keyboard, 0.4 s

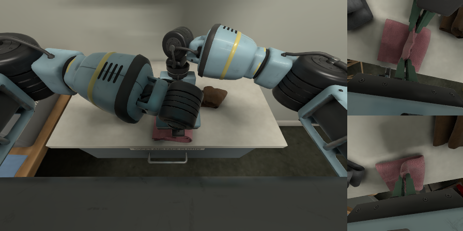R 13 397 299, 0 97 -25, 100 0 0, 6. L 10 395 206, -2 95 31, 100 2 2, 6. Base. Head 0 58. Camera 1250, 0 85 53, 100 0 0

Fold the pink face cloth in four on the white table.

L> x2 B 1 42 0.0
